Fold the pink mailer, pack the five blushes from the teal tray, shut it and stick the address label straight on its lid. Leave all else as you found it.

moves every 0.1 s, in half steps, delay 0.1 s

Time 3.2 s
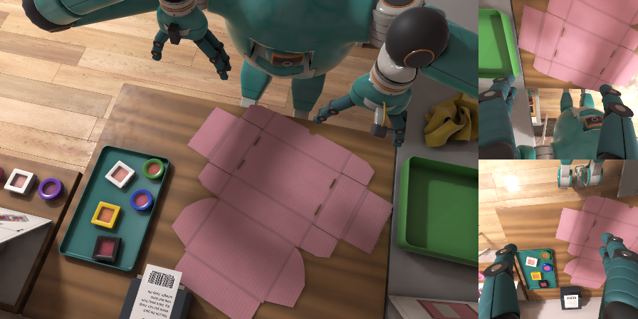C566 R474644369500600500596500473126t500425646i512574647m488574647e411621385 L555643331500600500404500527126t500575645i512426647m488426647e621621331

hold
R500496500 L500496500
R500484500e500484502 L500484502e502484504
R500470502e502468506 L500470502e502468506
R502458502498500500500e502456508 L500456502498500500500e502456508
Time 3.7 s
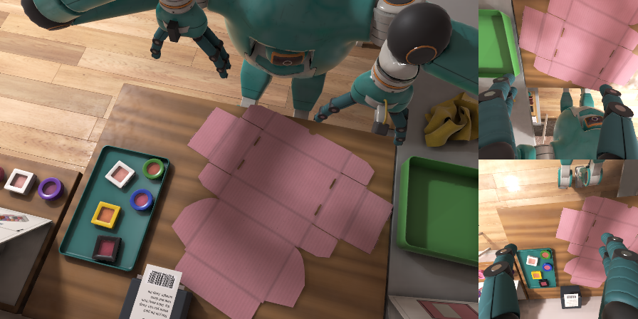C566 R474641369499600500596500473126t500425646i512574647m488574647e411619385 L555640332500600500404500527126t500575645i512426647m488426647e621619331

R502448502e504452508 L500448500e498452508
R500448500e506454506 L500448500e498454506
R500452500e504456506 L500452502e498458506
R500458500e502458508 L500458500e502458508
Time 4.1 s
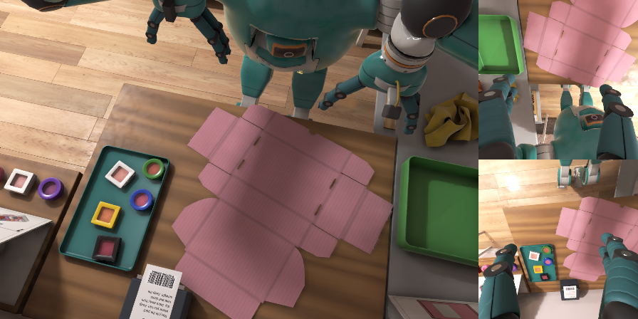C566 R475630369499600499596500473126t500425646i512574647m488574647e412610386 L555629332500600499404500527126t500575645i512426647m488426647e621609333

R500460502e502458510 L500460500e502460508
R500462502498500500500e502460508 L500462502498500500500e502462506
R500458502e502458510 L500458502e502460508
R500458500e504456510 L500456500e502458510
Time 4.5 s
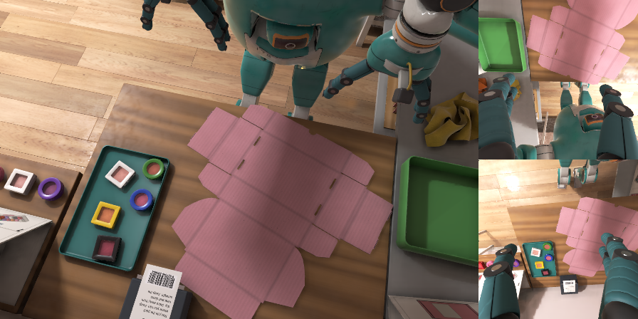C566 R475621369499600498596500473126t500425646i512574647m488574647e412601388 L555620332500600498404500527126t500575645i512426647m488426647e621600334

R500462500e504460510 L502462500e502462510
R500464500e504462510 L500464500e502464510
R500466500e504464512 L500466500e502464508
R500468498e502462514 L500468498e504462512
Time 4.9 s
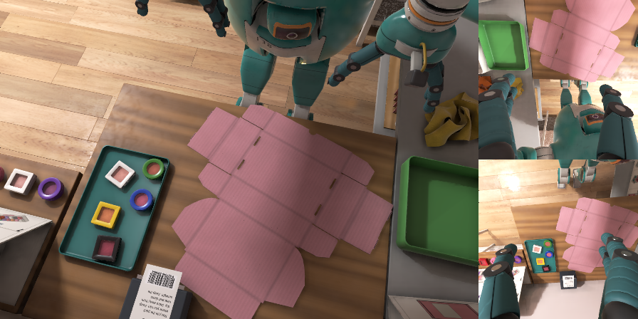C566 R475613369499600498596500473126t500425646i512574647m488574647e413592391 L555612332500600498404500527126t500575645i512426647m488426647e621592336

R500476496502500500500e502466516 L500478496502500500500e504468514
R500492496e500482510 L498494496e504484510
R498502496502500500500 L498504496502500500500
hold
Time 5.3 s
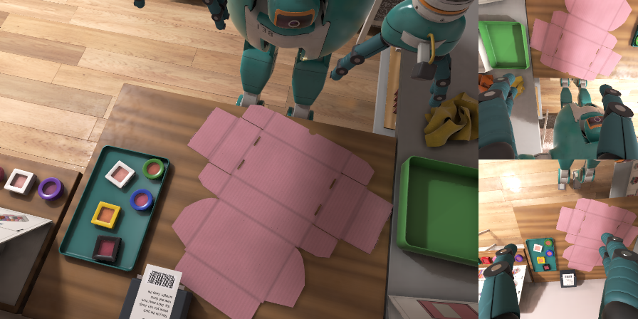C566 R475609369499600500596501473126t500425646i512574647m488574647e414586393 L555608332500600499404500527126t500575645i512426647m488426647e621585339

hold
hold
hold
B496500500
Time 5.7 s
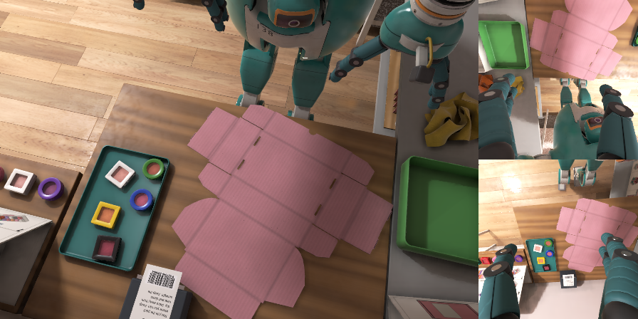C566 R474610369499600500596501473126t500425646i512574647m488574647e413586393 L555609331500600500404500527126t500575645i512426647m488426647e621586338

B484500500
B468500500
B454500500
B448500500
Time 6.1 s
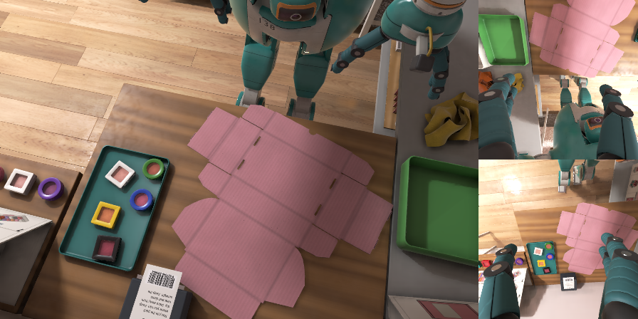C566 R476610376500600501596501473126t500425646i512574647m488574647e415586400 L557609339500600500404500527126t500575645i512426647m488426647e623586345

B450500500
B459500500
B474501500
hold
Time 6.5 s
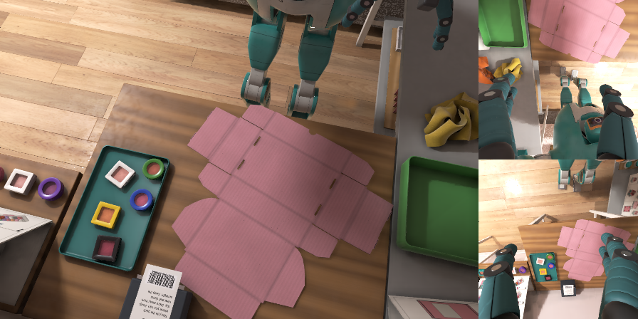C566 R482609397499600500596501473126t500425646i512574647m488574647e421586420 L563608360500600499404500527126t500575645i512426647m488426647e629586365

hold
hold
hold
hold
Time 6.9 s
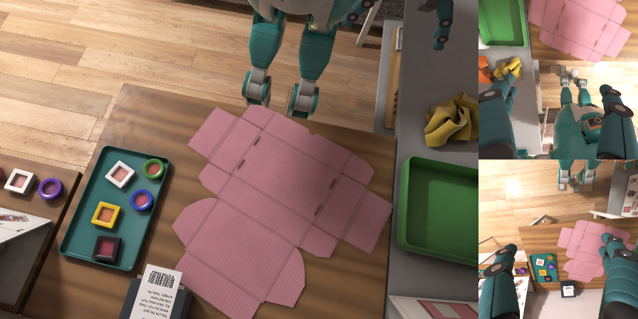C566 R482610396499600500596501473126t500425646i512574647m488574647e422586422 L563609359500600500404500526126t500575645i512426647m488426647e630586367

hold
hold
hold
hold
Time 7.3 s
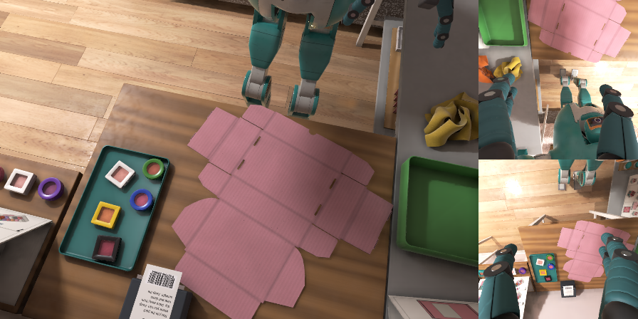C566 R483610397499600500596501473126t500425646i512574647m488574647e422586422 L563609360500600500404500527126t500575645i512426647m488426647e629585367

hold
E497504
E482523
E461550
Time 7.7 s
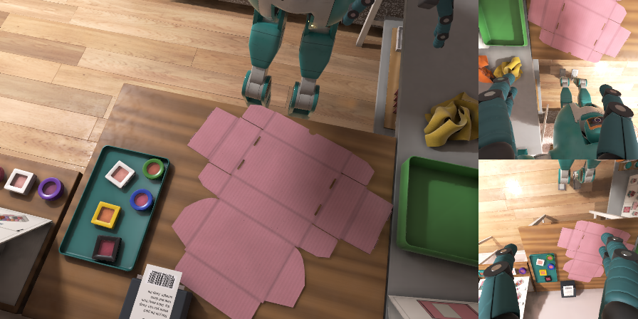C566 R483609397499600500596501473126t500425646i512574647m488574647e422586422 L563609360500600500404500527126t500575645i512426647m488426647e629585367

E445569
R500500500 L500500500 E446568
E463546
hold
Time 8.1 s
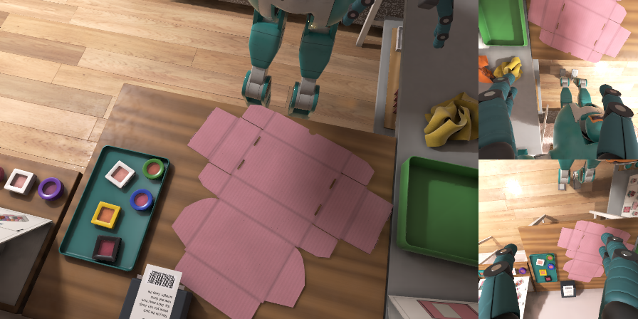C566 R483610397499600500596501473126t500425646i512574647m488574647e422586422 L563609360500600499404500527126t500575645i512426647m488426647e629585367

hold
hold
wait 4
R501502498
R504504491498498499500
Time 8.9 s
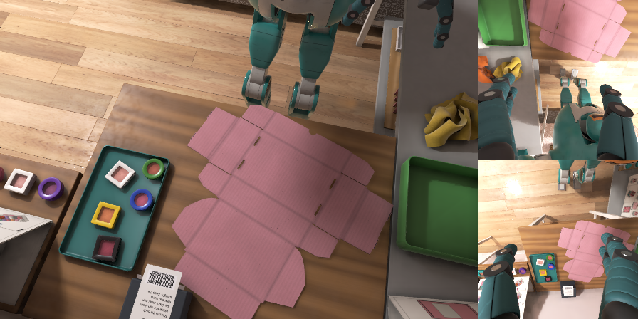C566 R483610397499600500596501473126t500425646i512574647m488574647e422586422 L563609360500600500404500527126t500575645i512426647m488426647e629586367

R509510481497496497500
R513514473495494495500e503504495
R517518464492492494500e504506493
R521522455490490493500e506508490
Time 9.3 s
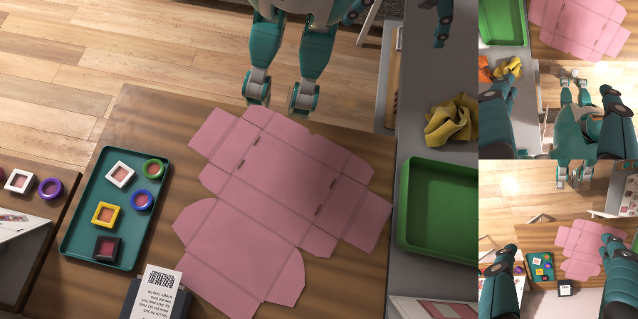C566 R484612393501600498597498475126t500425646i512574647m488574647e422587421 L563609360500600500404500526126t500575645i512426647m488426647e630585367

R524532444488488493500e506514486
R525532435483486492500e508512485
R527538426481484493500e508518483
R529542419477480494500e511520480
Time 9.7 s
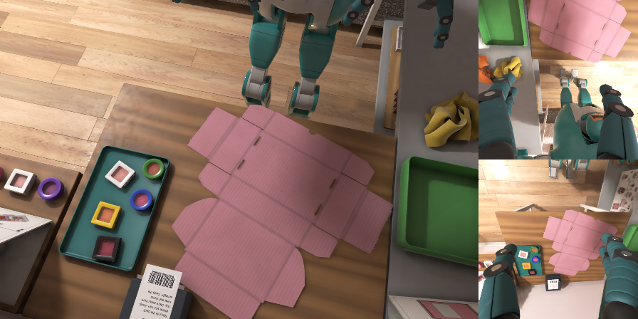C566 R489618382507599489598491484126t500425646i512574647m488574647e424589418 L563609360500600500404500527126t500575645i512426647m488426647e629585367

R529546413474476497500e511522480
R528552407471472500500e512526478
R528556401466470503500e512528478
R527560397462466506500e516530477
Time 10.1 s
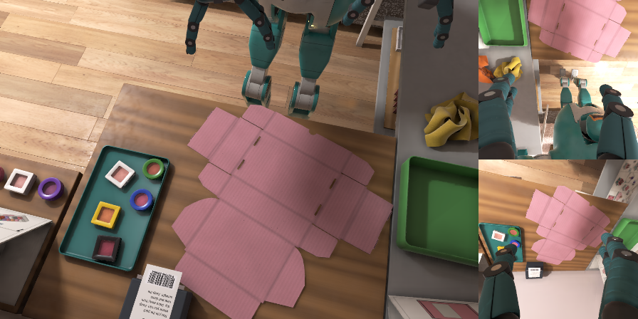C566 R495628363512596474599488503126t500425646i512574647m488574647e426594413 L563609360500600499404500527126t500575645i512426647m488426647e629586367

R528560399460460511500e515532479
R528562401457456516500e515536479
R531564404454452521500e517538479
R534560407451450524500e519540480
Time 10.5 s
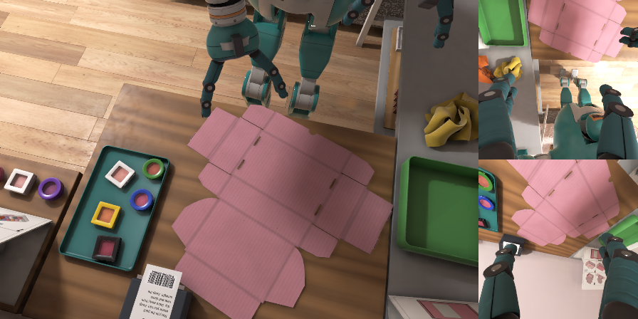C566 R501641340515587453594502533126t500425646i512574647m488574647e430601408 L563609360500600499404500527126t500575645i512426647m488426647e629586367

R538554414449450525500e520540482
R545548423447450525500e520540482
R551536430446452521500e520538484
R557520438446456515500e521536486
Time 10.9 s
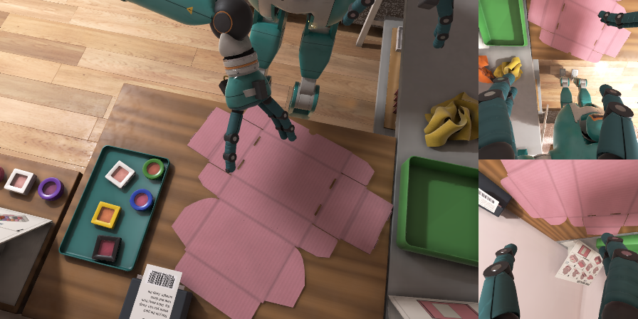C566 R510652321522569431573535559126t500425646i512574647m488574647e435609403 L563609360500600500404500527126t500575645i512426647m488426647e629586367

R563502449448460506500e521532488
R568492460453462497500e521532488
R569478470459464487500e520528488
R569470480467464480500e520522488
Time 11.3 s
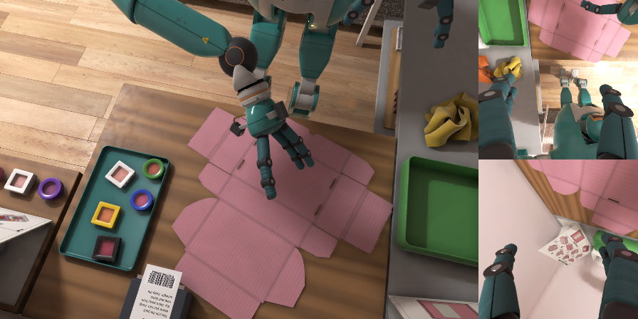C566 R524653310542543420551561560126t500425646i512574647m488574647e440616400 L563609360500600499404500527126t500575645i512426647m488426647e630585367

R568468491477462477500e521518488
R566470504486460479500e524512489
R561482516494456487500
R555498524500454500500e525502487
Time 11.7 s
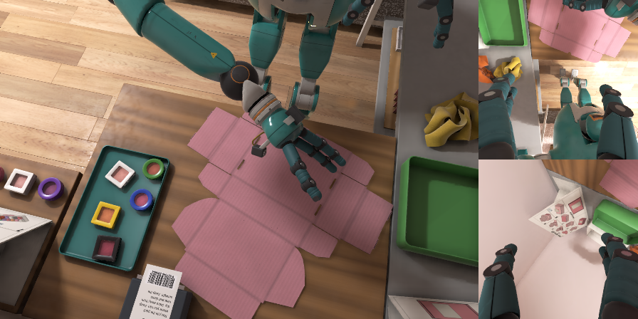C566 R539647308568521430544565562126t500425646i512574647m488574647e445619397 L563608360500600499404500527126t500575645i512426647m488426647e629586367

R547516528501454512500e529500486
R536534531503456524500e529494486
R522542535502458535500e531488485
R508558535502460543500e531486485
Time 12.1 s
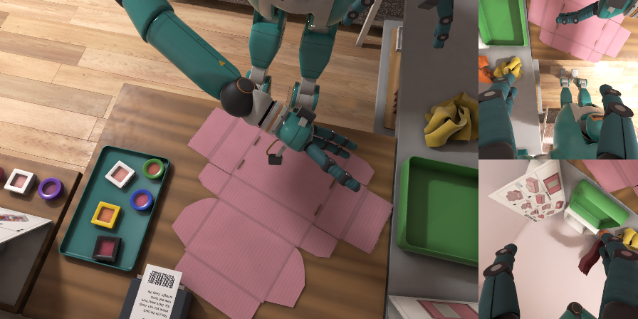C566 R550650314586528456516566573126t500425646i512574647m488574647e451618394 L563608360500600499404500527126t500575645i512426647m488426647e629585367

R494558529499462548500e534482486
R480564524498464552500e535482486
R466560518497468557500e534480488
R454554513497472557500e534480488
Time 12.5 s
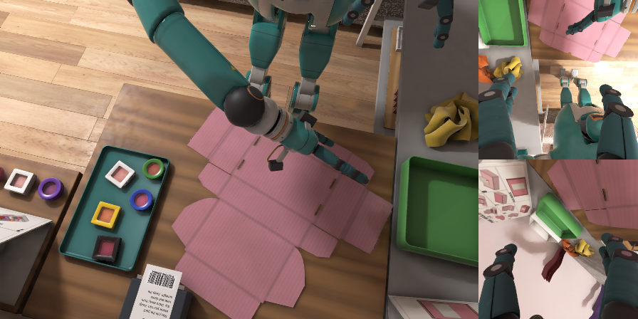C566 R548663321580557480472564572126t500425646i512574647m488574647e458615392 L563609360500600499404500527126t500575645i512426647m488426647e629586367

R446544509499474554500e533480491
R440538507500478552500e531482491
R437530503502482551500e529484494
R434518500503486547500e527484494
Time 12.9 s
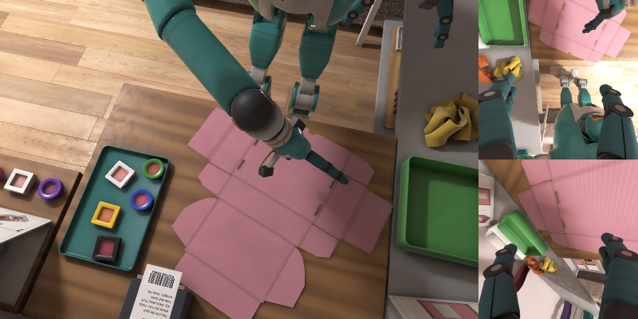C566 R536674324553584493436546562126t500425646i512574647m488574647e464612390 L563609360500600500404500527126t500575645i512426647m488426647e629586367

R437512499504490543500e526486495
R439504498503492539500e524486495
R446500499502494537500e522488496
R453494497502496531500e520490498
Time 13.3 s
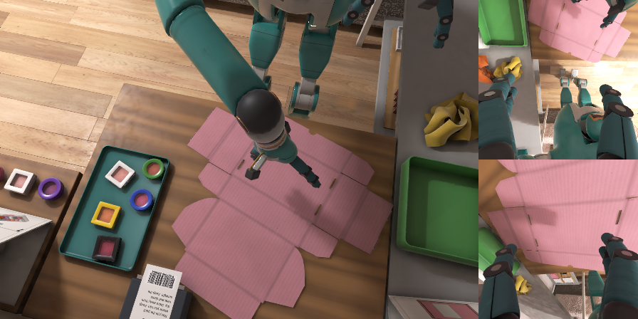C566 R521677324524597498420521557126t500425646i512574647m488574647e469609388 L563609360500600500404500527126t500575645i512426647m488426647e629586367

R460498499503498526500e516494500
R468494498502498520500e512492499
R475494501500498515500e506496498
R483494499501500510500e504498501
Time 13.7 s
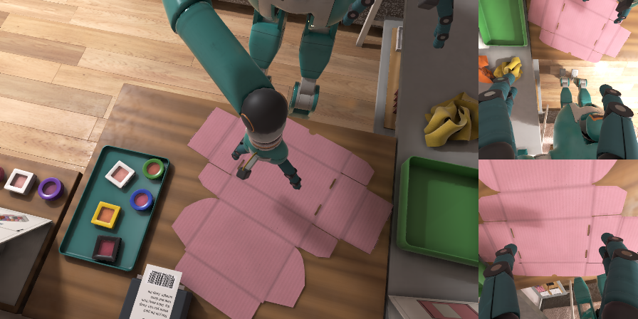C566 R512676323505600500417504555126t500425646i512574647m488574647e473607388 L563609360500600500404500527126t500575645i512426647m488426647e629586367

hold
hold
R500498500
hold
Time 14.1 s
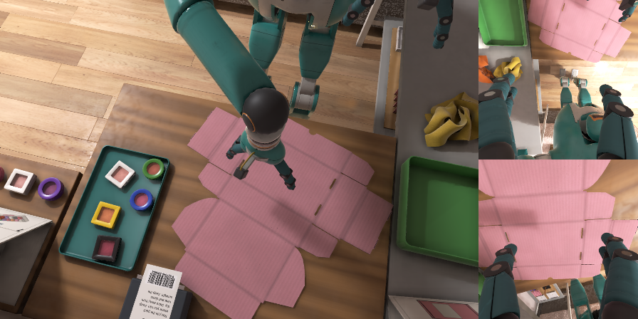C566 R510675323500600500417500555126t500425646i512574647m488574647e473607388 L563609360500600500404500527126t500575645i512426647m488426647e629586367

hold
R500546500 L513542488500482508500t500492500i500508500m500508500e543504521
R500590500 L526584476500464515500t500488500i500512500m500512500e576506541
R502608501 L536602471501458518500t500489500i500511500m500511500e584518549
